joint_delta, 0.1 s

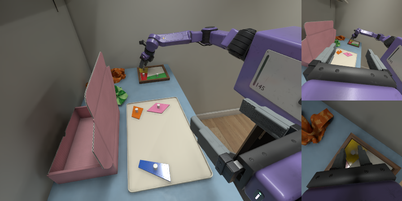R joints 121 104 57 91 40 78 24, 427 -703 59, 31 -39 -87, -78 -62 0, 38. L joints 144 68 39 117 32 -55 101, 447 107 335, 5 -100 -8, -100 -5 5, 94. Torso joints 680. Base. Camera 602 233 516, -17 -74 -65, -96 27 -6

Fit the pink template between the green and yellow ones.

R500528544553509536410500 B500500500
